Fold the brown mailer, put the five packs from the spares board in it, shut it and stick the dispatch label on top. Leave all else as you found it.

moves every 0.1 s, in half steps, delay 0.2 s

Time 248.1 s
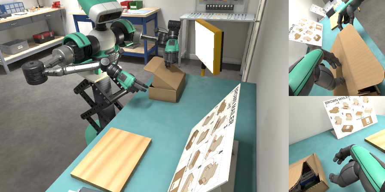C532 R490624479565569533546499411034t515522624i524571625m506572625r490540566l479539560e363592468 L529613524500600500522500597029t515475624i524431626m506430625r490460566l478461560e529607618

R479466498482468516500 L497504501
R485462515478470517500 L497506501
R488460528473472517500 L497506503i501498500
R490458535471474518500 L497506503
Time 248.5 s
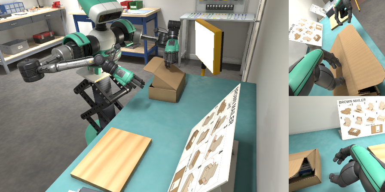C532 R485616478546580537567495426034t515522624i524571625m506572625r490540566l479539560e361590469 L529613524500600500522500597029t515475624i523432626m506430625r490460566l478461560e529607618

R493460538470476515500 L495506502i501498500
R496462546469476513500 L495506502
R502462553467476512500e537480483 L495506502
R506464563466478509500 L495508502
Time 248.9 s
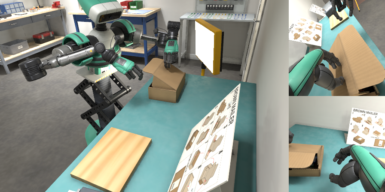C532 R483609486532591526580488441034t515522624i524571625m506572625r490540566l479539560e366588467 L528614524500600500522500597030t515475624i524430626m506430625r490460566l478461560e529608619

R509466567465480507500 L495508502i500499500
R511470566467480506500 L495508502
R509474551474484504500
R505486530486490503500 L497504501
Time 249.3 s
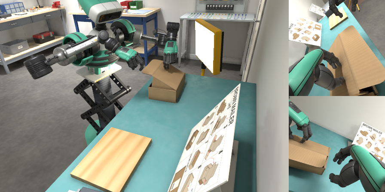C532 R484602498525596507588480457034t515522624i524571625m506572625r490540566l479539560e376583464 L527616525500600500522500597030t515475624i524430625m506430625r490460566l478461560e528609620

hold
hold
hold
R495496507498498499500t500504500i500495500m500495500 L499496502500498500500i501500500
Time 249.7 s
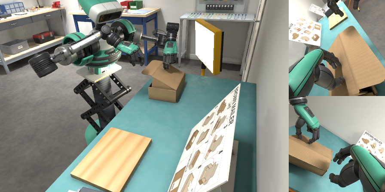C532 R485601500524597504589479460034t515522624i524571625m506572625r490540566l479539560e380582463 L527616525500600500522500597030t515475624i524430625m506430625r490460566l478461560e528609620

R493492512496496498500 L501492503500496500500
R489488517494496500500t500504500i500495500m500495500 L501488503500494500500
R490490518494496500500t499504500i500495500m500495500 L501486503500494500500i500501500
R498488525491496501500t499504500i500495500m500495500 L506486500
